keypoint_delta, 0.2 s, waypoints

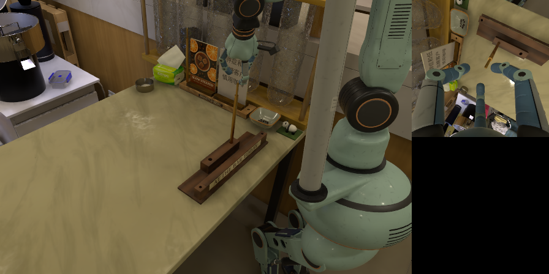R 117 427 849, 6 94 33, -75 26 -61, 45, tips 0 -30 146, 27 15 147, -26 15 147. Base. Camera 749, 2 63 78, 100 -3 0

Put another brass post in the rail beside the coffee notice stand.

R500505500502499503496501498t500500500i500500500m500500500 B500500500
